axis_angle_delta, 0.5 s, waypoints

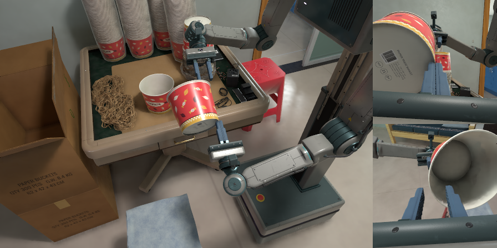R 461 -139 310, 13 91 -39, 99 -12 5, 34. L 474 43 241, -11 -92 38, -99 10 -3, 0. Camera 716 577 888, -16 -66 -74, -96 29 -6

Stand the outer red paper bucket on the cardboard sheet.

right position: -0.2 5.9 -1.9; rotation: 0.87 0.28 0.40 1.2; gripper: 3.0
left position: 0.0 0.1 0.0; rotation: -0.97 -0.23 0.02 0.1
